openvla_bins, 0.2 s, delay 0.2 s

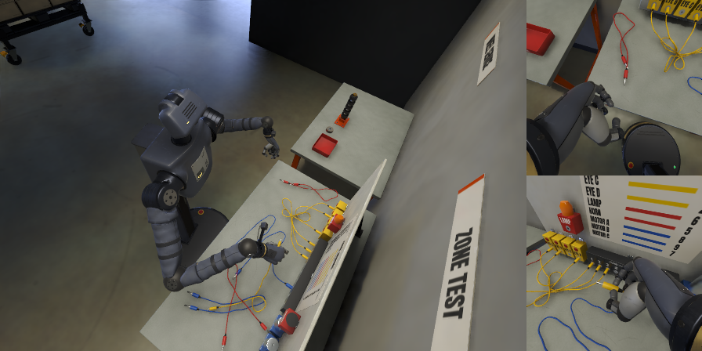R 71 327 1123, 16 8 98, 89 42 -18, 1, tips 17 34 106, 19 56 108, 7 45 63, -10 42 56, -22 42 51. L 31 -108 1509, -43 84 33, -85 -25 -47, 13, tips 17 -27 106, 17 -67 108, 6 -43 74, -10 -40 66, -22 -39 59. Base. Camera 1311, 11 -56 -82

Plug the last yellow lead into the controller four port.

135 101 100 136 131 124 0 128 128 128 128 128 128 128 128 128 128 128 128 128 128 128 128 128 128 128 128 128 35 128 128 128 128 128 128 128 128 128 128 128 128 128 128 128 128 128 128
